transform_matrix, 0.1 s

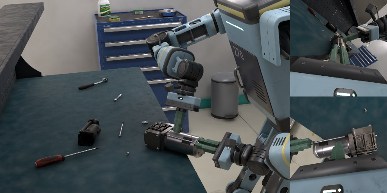R 373 83 86, 32 30 -90, 71 -70 2, 0. L 316 180 68, 71 -71 1, -62 -61 49, 9. Base. Camera 655 1385 697, -13 -93 -34, -99 15 -5
right matrix: 0.625 0.712 0.319 0.373 0.647 -0.702 0.299 0.083 0.436 0.019 -0.900 0.086; gripper: 0.000
left matrix: 0.339 -0.622 0.706 0.316 0.353 -0.611 -0.708 0.180 0.872 0.489 0.012 0.068; gripper: 0.009
base: 0.000 0.000 0.000

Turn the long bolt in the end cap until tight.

right matrix: 0.630 0.712 0.311 0.373 0.649 -0.702 0.292 0.083 0.426 0.018 -0.904 0.076
left matrix: 0.581 -0.407 0.705 0.319 0.597 -0.377 -0.709 0.182 0.554 0.832 0.024 0.066; gripper: 0.022
